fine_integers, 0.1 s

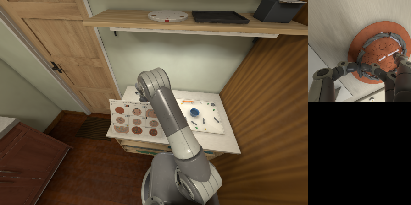R 628 293 908, 14 -8 -99, 87 -47 16, 7, tips 0 -17 158, 30 101 173, 0 13 160, -30 100 173. Base. Camera 16 165 1702, 63 6 -77, 10 -100 0
62781,29273,90827,25809,15314,1217,722,0,-1736,15787,3034,10068,17345,0,1315,15975,-3034,10044,17343,0,0,0

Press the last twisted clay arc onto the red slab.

62797,29237,90842,25823,15327,1281,0,0,-1482,15654,3034,10035,17361,0,859,15764,-3034,10010,17361,1,-2,0
